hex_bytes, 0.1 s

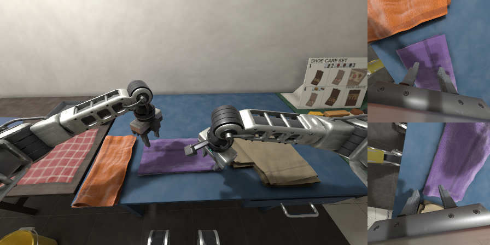R 94 402 212, 0 100 9, -57 -7 82, 47. L -129 402 305, 0 100 -5, 49 4 87, 47. Base. Head 0 45. Camera 1287, 0 71 71, 100 0 0

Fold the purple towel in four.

81E81E8087EB7F575191D80484C7FD8117F68BC92B800800800800800
